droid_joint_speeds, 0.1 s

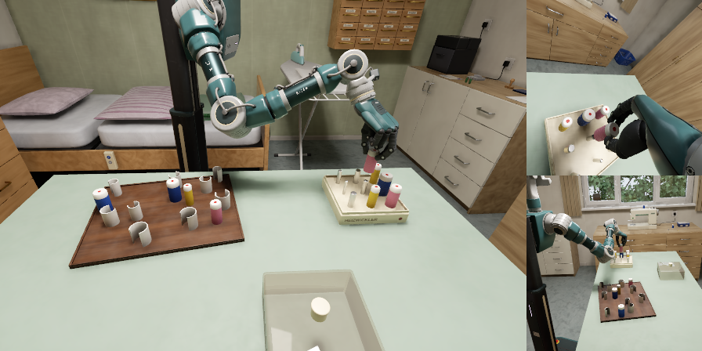R joints 33 33 -14 94 14 -91 41, 614 -323 171, 0 0 -100, 85 -52 0, 21, tips 15 27 124, 24 63 126, 6 63 125, -10 43 56, -22 42 51. Torso joints 763. Base. Camera 473 -997 487, -19 82 -54, 97 24 3

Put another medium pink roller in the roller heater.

[-0.10, -0.03, -0.02, -0.11, -0.06, 0.19, 0.03, 0.94, 0.000, 0.000, 0.000, 0.000, 0.000, 0.000, 0.000, 0.000, 0.000, 0.000, 0.000, 0.000, 0.000, 0.000, 0.000, -0.001, 0.000, 0.000, 0.00]
